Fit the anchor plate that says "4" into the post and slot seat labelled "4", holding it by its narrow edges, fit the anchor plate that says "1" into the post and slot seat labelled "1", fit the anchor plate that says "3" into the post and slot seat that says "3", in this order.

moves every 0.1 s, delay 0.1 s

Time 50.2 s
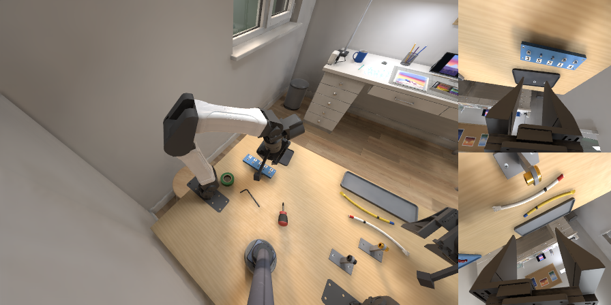C551 R636632278521579557429472565075 L538637349528590535421500562040

hold
hold
hold
hold
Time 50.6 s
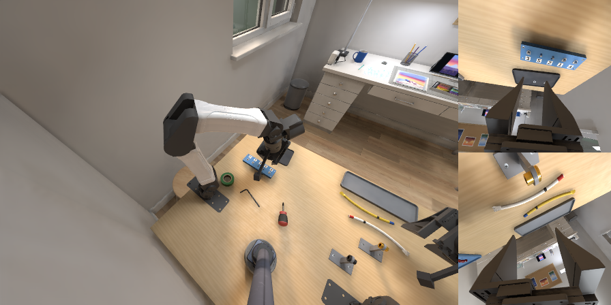C551 R636632278521579557429472565075 L538637349528590535421500562040

hold
hold
hold
hold
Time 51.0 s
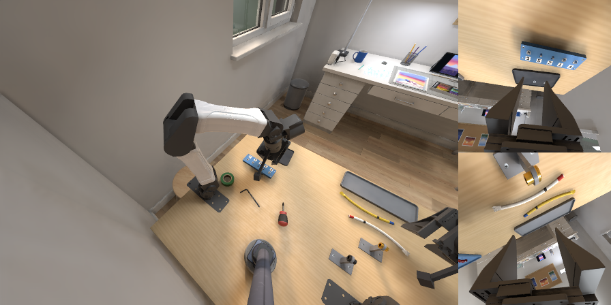C551 R636632278521579557429472565075 L538637349528590535421500562040

done
